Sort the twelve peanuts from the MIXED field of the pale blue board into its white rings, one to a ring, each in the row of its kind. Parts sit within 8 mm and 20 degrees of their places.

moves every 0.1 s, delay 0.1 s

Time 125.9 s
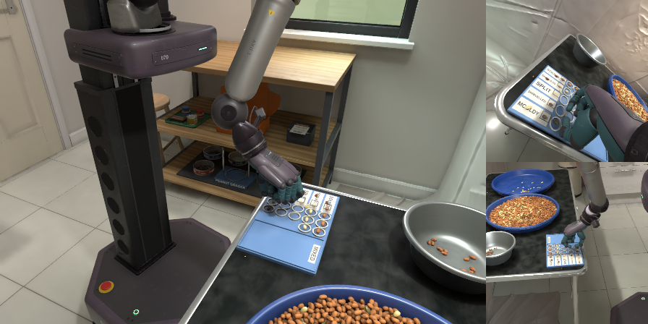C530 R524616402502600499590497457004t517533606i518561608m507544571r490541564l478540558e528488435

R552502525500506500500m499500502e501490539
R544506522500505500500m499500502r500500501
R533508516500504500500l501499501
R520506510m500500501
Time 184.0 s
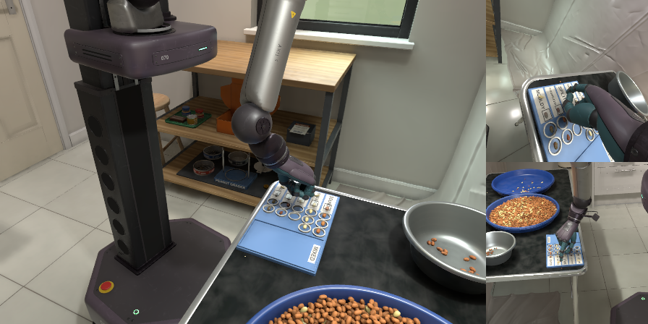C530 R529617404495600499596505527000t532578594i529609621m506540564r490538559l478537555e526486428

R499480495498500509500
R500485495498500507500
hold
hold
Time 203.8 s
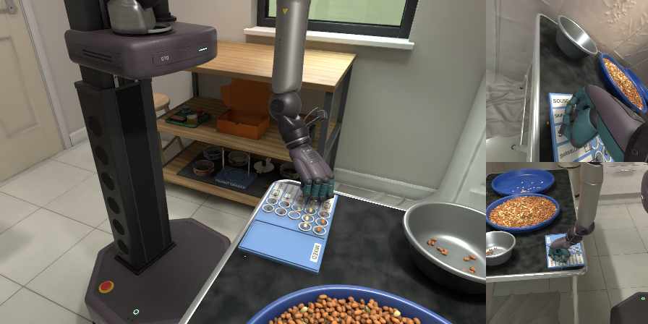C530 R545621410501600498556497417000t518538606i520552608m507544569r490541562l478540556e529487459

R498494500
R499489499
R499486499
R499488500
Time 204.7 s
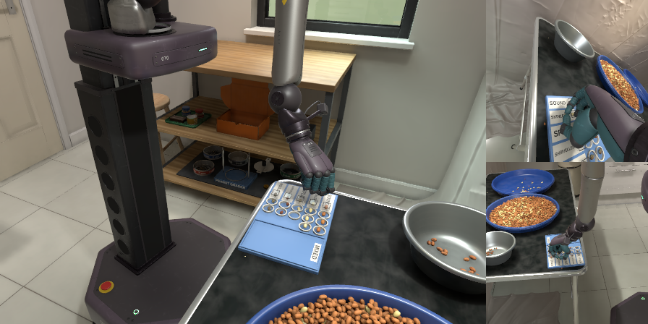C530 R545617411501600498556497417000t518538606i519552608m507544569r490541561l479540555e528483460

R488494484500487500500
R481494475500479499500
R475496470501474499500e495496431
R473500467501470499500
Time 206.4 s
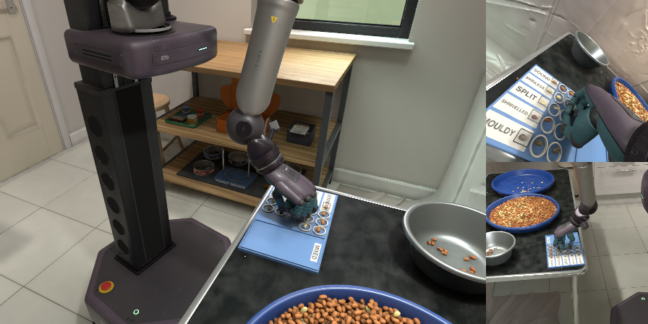C530 R531620393502600499592498461000t518538606i519552608m507544569r490541561l479540555e523487421

hold
hold
R499499500500499499500t500502499
Rt500501500i500499500
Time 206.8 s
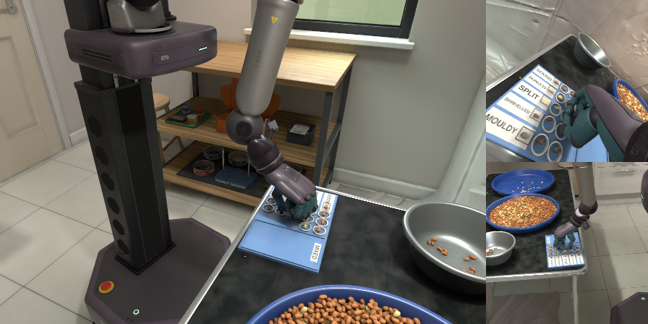C530 R531620393502600499593498463000t518538606i519552608m507544569r490541561l479540555e523487421

Rt500499500i500501500
R499499500t500497500i500503500
R499496500t500494501i499505500
R499491499t499487500i498515500m500500502r500500502l500500502
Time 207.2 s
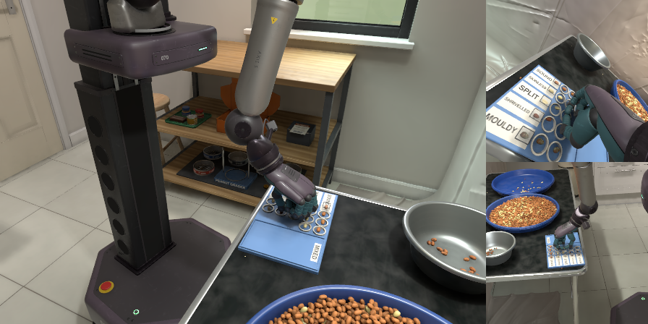C530 R531620393503600499593497463000t518536607i519554608m507544569r490541561l479540555e523487421

R496483493500502500500t498481501i497522500m500500504
R492475485500504500500t498486500m500500502r500500502
R487467475500507500500m500500503r500500502l500500502
R484463468500509500500r500500502
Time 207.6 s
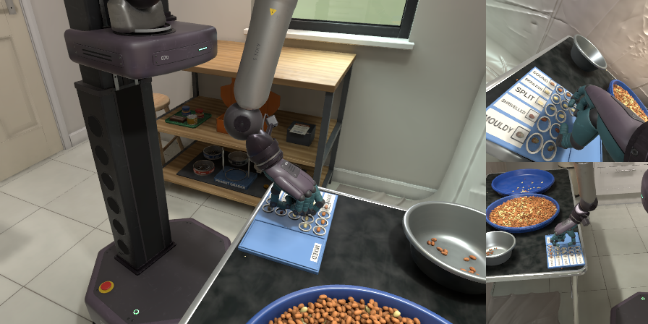C530 R530616392503600498592497462025t516519608i516574608m507543572r490541563l479539557e522482420

R481464463500510500500e479466486
R481468463501509500500r500499501l500500501e479471486
R483476469501508500500e483478488
R487483476500506500500m500500501e487486490
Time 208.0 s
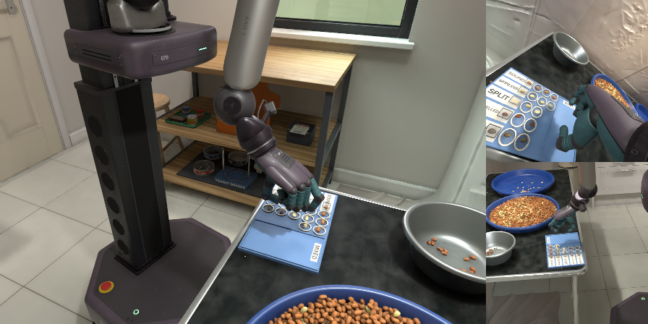C530 R524604381502600498588497453028t516517607i516577608m507543574r490541565l478539559e515471416

R492491486
Rl501500500
R498498497
hold
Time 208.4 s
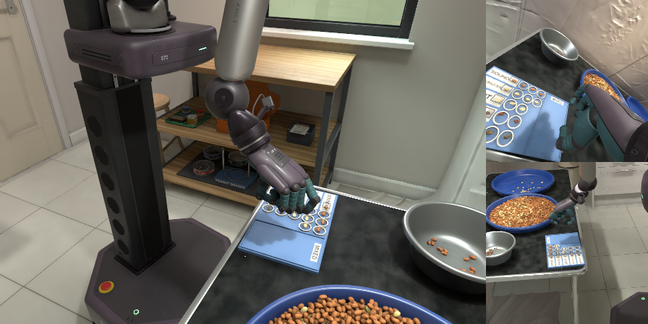C530 R521600375502600499585497448028t516517607i516577608m507543574r490540566l478539559e512468413

hold
hold
hold
R497506509500499500500t502512499i501488500
R495514519501498500500t502513499
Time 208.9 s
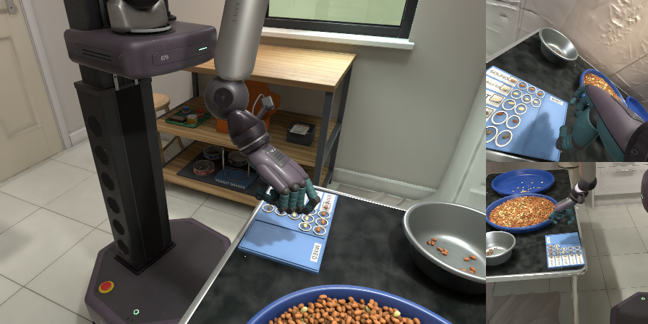C530 R521600374502600498585497448028t516517607i516577608m507543574r490540566l479539559e511468413

R492523531501497501500i502488499
R489530538501496502500i501494500
R488533543501494502500i500495500
R488533543501494502500t500502500i500499500
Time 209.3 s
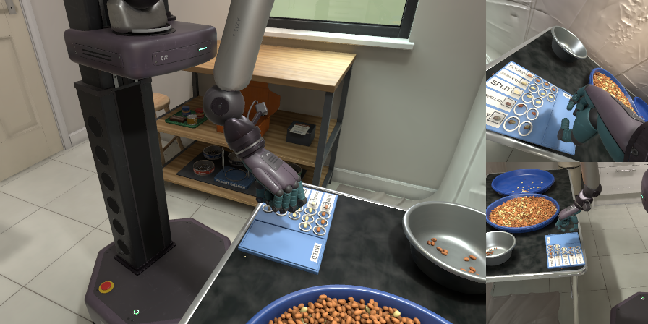C530 R519608384501600499587499451008t518530606i518563608m507543574r490540566l479539559e515473414

R489528537501495501500t500500498i501493497m500500499l500500499
R492522529t499500500i500499500m499500500l500499500
R494513517500498500500t501503498i501496498m500500499
Rt501511496i501491496m500500497r500501498l500500498
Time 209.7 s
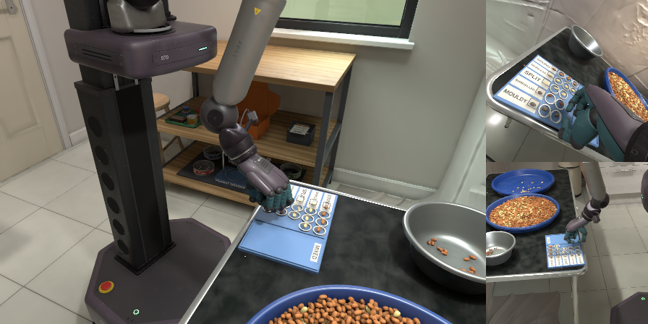C530 R516617396499600500590501456004t517532606i518559607m506543574r490540566l479539559e522486418

R498502503t500501500i500499500m500501500r500501500l500501500
R499500501t499498502i499505502m500500502r500500501l500500501
Rm500500502
hold
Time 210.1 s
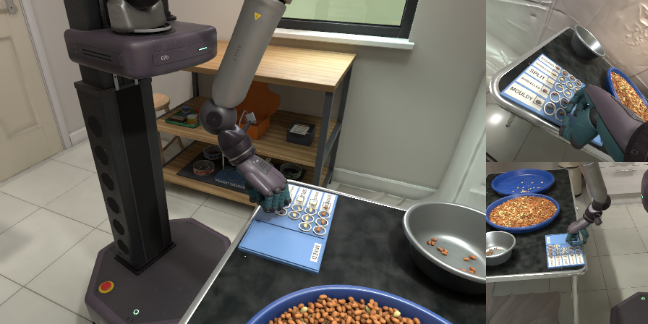C530 R515618397499600500590501457002t517534605i518558607m506544574r490540566l479539559e522486418

Ri500501501
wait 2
R500502501
R501504502
R501506502
R500505501
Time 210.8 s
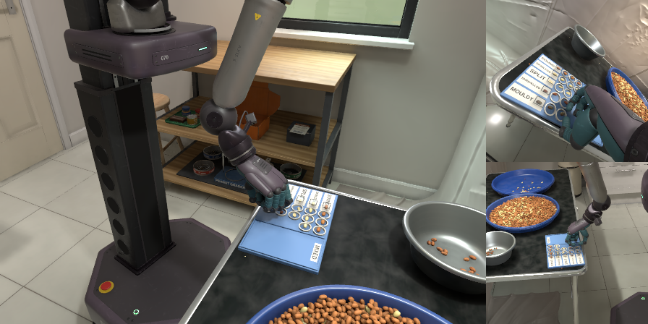C530 R516619398499600500590501456004t517533606i518561608m507543574r490540566l478539560e522487418

R499504500
hold
R499501500
R498500501
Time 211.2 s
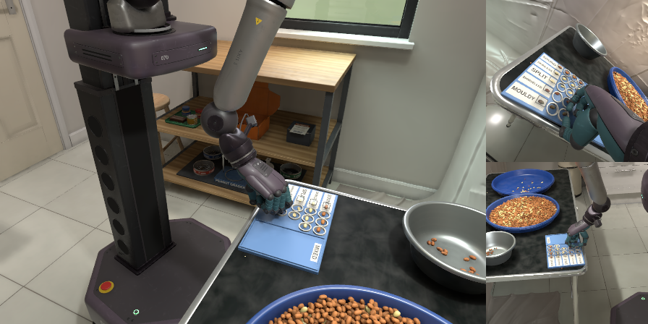C530 R516620398499600500590501457004t517533606i518561608m507543574r490540566l478539560e523488418

R498500502
R497500502
R497500502e502501503
R497500502e502501503
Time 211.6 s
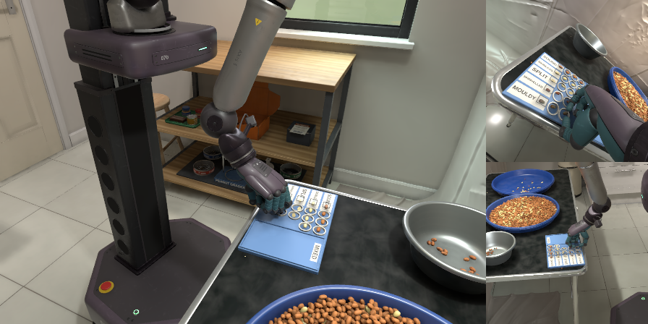C530 R515620398499600500590501457004t517533606i518561608m507543574r490540566l478539560e523489419

Re502503504
hold
R499499500
R500497500i499500500
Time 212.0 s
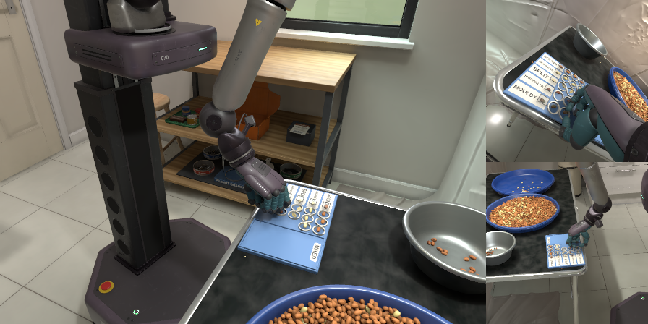C530 R515620399499600500590501457004t517533606i518561608m507543574r490540566l478539560e523489419

R500495500
R500493500
hold
hold
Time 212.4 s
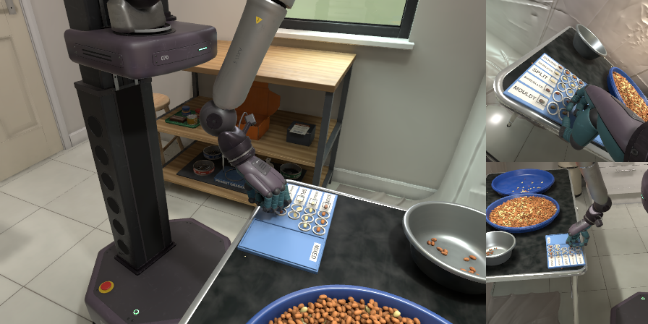C530 R515619399499600500590501456004t517533606i518561608m507543574r490540566l478539560e523487420

hold
hold
R521495507500504500500
R539492513500507500500
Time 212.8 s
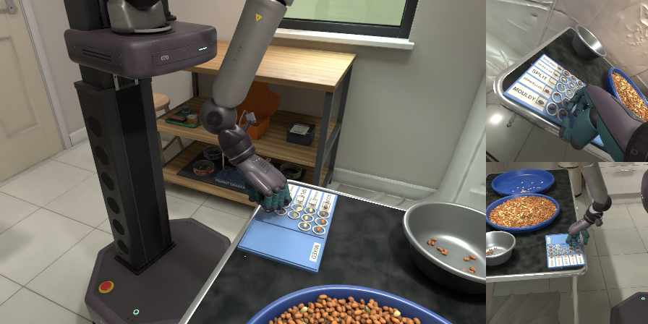C530 R515619399499600500590501456004t517533606i518561608m507543574r490540566l478539560e523486421

R538492513500507500500
R522495509
hold
hold
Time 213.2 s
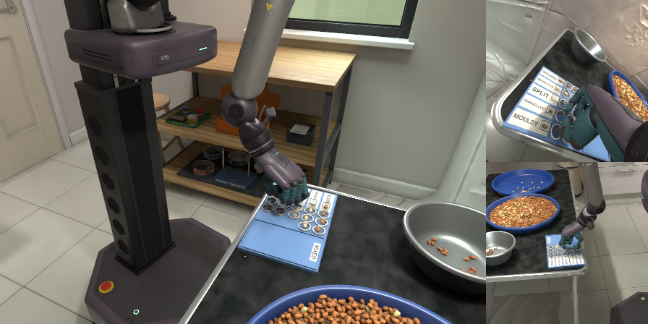C530 R526617402499600500587501450004t517533606i518561608m507543574r490540566l478539560e524482428

hold
hold
hold
R500504501501498501500
R500508502501497501500
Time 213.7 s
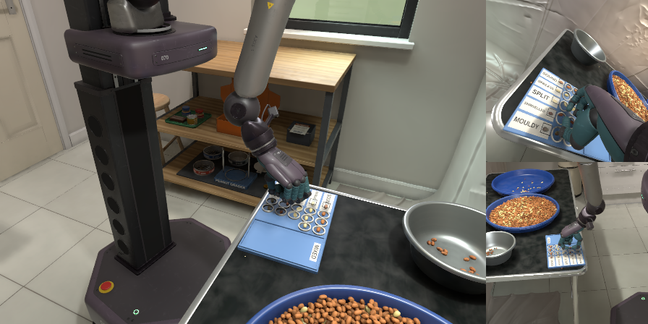C530 R526617402499600500587501450004t517533606i518561608m507543574r490540566l478539560e524482428

R500509502501497501500
R500508501
R500505501
R499504500
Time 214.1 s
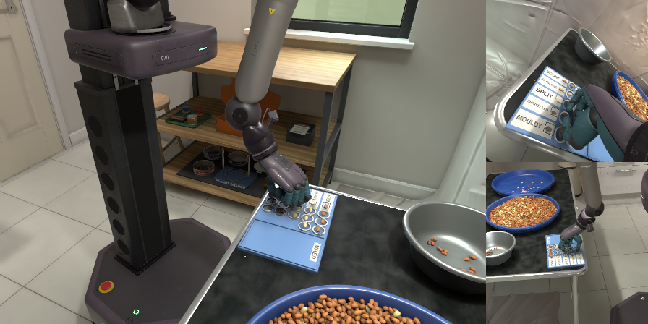C530 R527619403498600501588502453004t517533606i518561608m507543574r490540566l478539560e525484427

hold
hold
hold
R498499500
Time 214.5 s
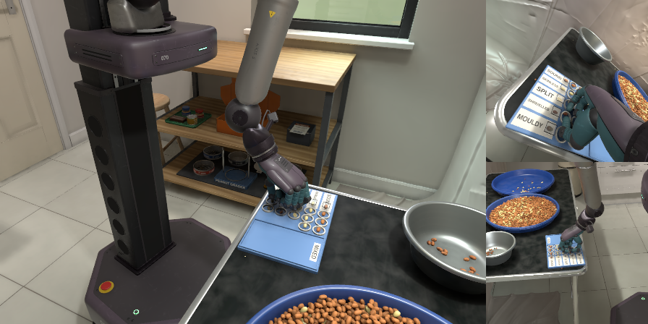C530 R527620403498600501588502453004t517533606i518561608m507543574r490540566l478539560e525485427

R497499501
R496498501
R496499502
R496499502
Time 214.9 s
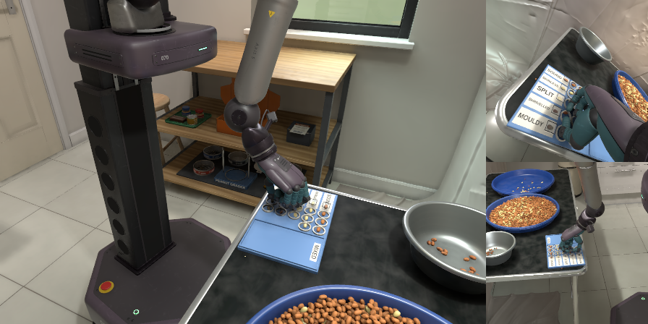C530 R526620403498600501588502453004t517533606i518561608m507543574r490540566l478539560e525485427

R496500502
hold
R498499500
R498498500
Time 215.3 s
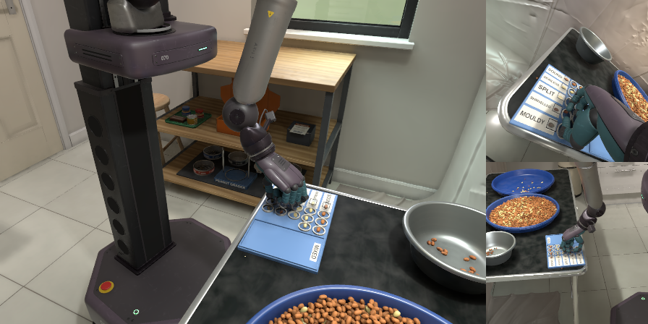C530 R525620404498600501588502453004t517533606i518561608m507543574r490540566l478539560e525485427

R499497499
R500496499
R499494498
R496489495499500499500
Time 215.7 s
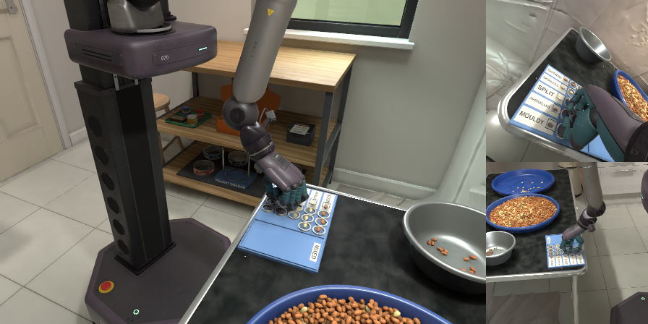C530 R525619404498600501588502453004t517533606i518561608m507543574r490540566l478539560e525484427

R494485491
R494487491
R496492494500500499500
hold
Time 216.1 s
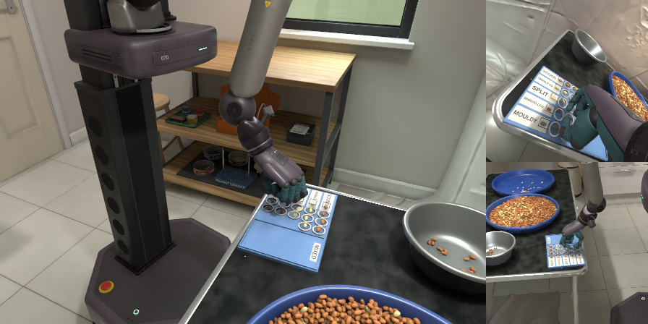C530 R524615401499600500588501453004t517533606i518561608m507543574r490540566l478539560e523481426

hold
R499499500
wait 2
R499492500
R499486500
R499487500
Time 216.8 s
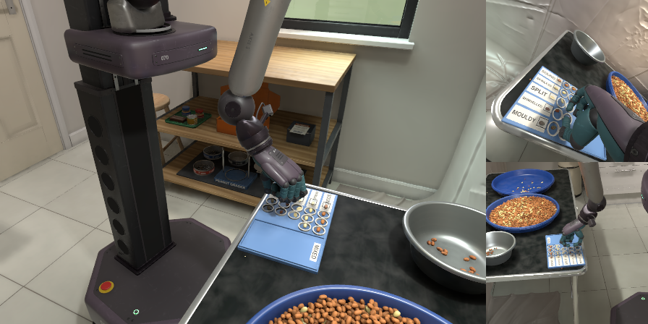C530 R524614401499600500588501453004t517533606i518561608m507543574r490540566l478539560e522478425

hold
R499497500
hold
hold
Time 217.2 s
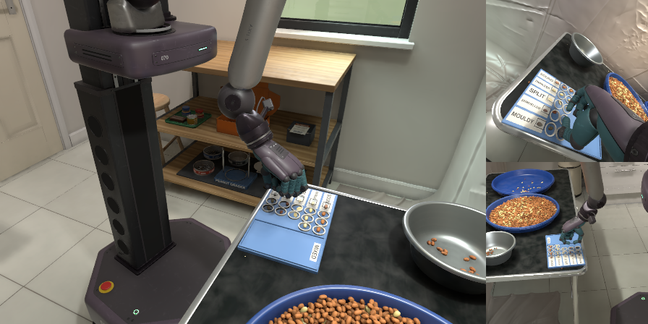C530 R524611401499600500588501453004t517533606i518561608m507543574r490540566l478539560e522477425

Rt501500500
Rt512506503i499507503m499499504r500500501
Rt534521500i496537510m498509530r499500517l501499504
Rt544538489i504566501m496551551r496527548l497508529
Rt535549475i506566488m497596531r491579546l487543544
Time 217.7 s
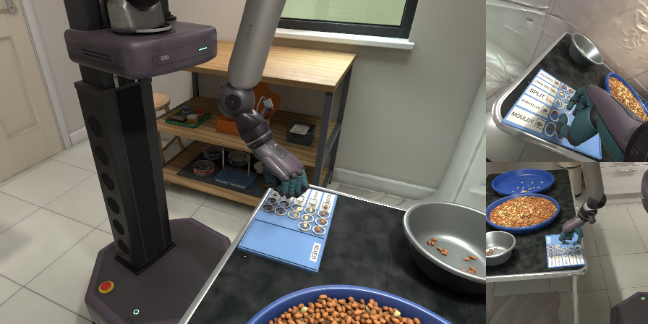C530 R524611401499600500588501453005t541545609i515584618m505546594r490539577l479538563e521476425

Rt508551468i508541483m500593499r493598515l477575524
Rt492536474i507515490m502555481r496575483l484571498
Rt495516485i505507493m502517489r501523488l495537487
Rt495502500i504500499m501499501r501503497l501513491
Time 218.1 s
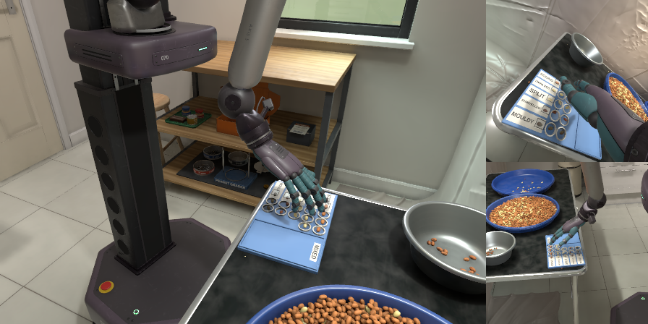C530 R524611401499600500588501453028t564598577i523638602m504644611r482634608l459607598e521476425

Rt496492511i503491508m500451519r502472515l501497502
Rt487485518i502477518m500404497r505423507l507459514
Rt479481517i501474518m501406456r507405467l516424493
Rt479485510i501481511m502446442r505434441l516430461
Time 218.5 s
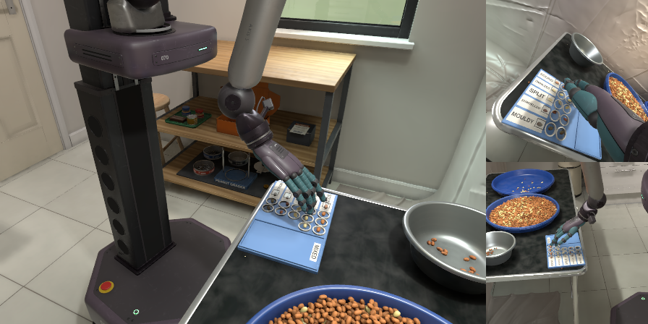C530 R524611401499600500588501453002t555594585i528630610m503593626r485603620l462605599e521476425

Rt485493504r502478449l517466454
Rt493497500i500496502l506495473
Rt498497501m500500493r500501495l500500492
R497501501500502499500m500501495r500501498
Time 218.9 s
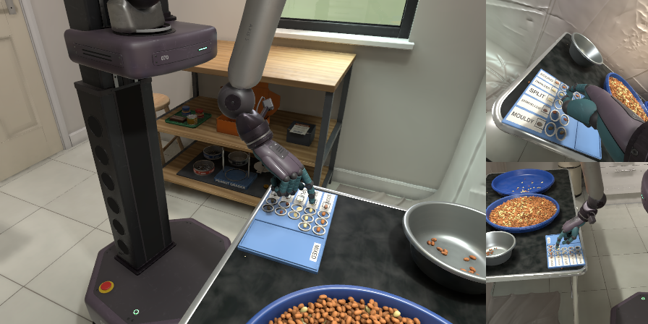C530 R524611401499600500588501453000t533581594i529611621m505539569r490537561l478536559e521476425

R487506511498512497500t500498500l500500498e510515514
R476511520497521496500e516527524
R476510519497519496500l500500498
R484506511498512498500
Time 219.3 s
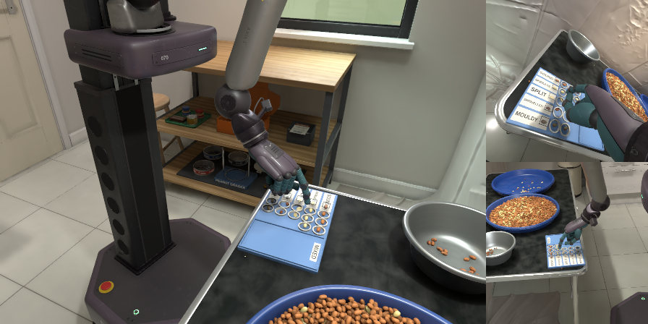C530 R521613404502600499583498444000t533578594i529610622m505540564r490538559l478537556e524480429

Rl500501499
Rl500501499
hold
hold
